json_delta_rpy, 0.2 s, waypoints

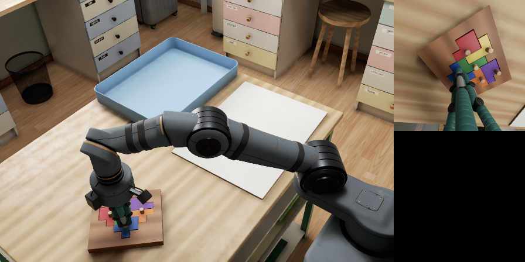R 596 310 38, -1 0 -100, 84 -55 -1, 10. Camera 24 652 957, 48 -55 -68, -78 -62 -5

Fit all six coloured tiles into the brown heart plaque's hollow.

{"arm": {"position": {"x": -0.4, "y": -0.2, "z": -0.3}, "rotation": {"roll": 0.1, "pitch": 0.0, "yaw": 0.5}, "grip": 0.05}}
